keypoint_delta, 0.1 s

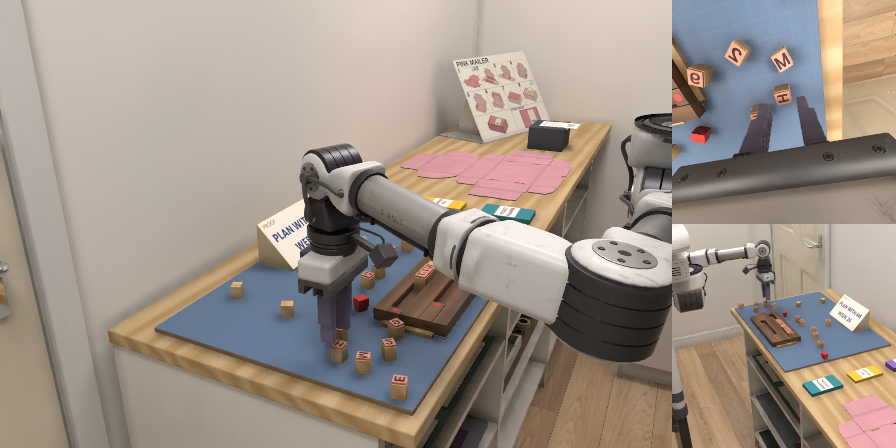R -11 437 734, 0 100 0, -48 -1 -87, 31. Base. Camera 498, -1 36 93, 100 2 0

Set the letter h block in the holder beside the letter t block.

R501512500500500501500500500
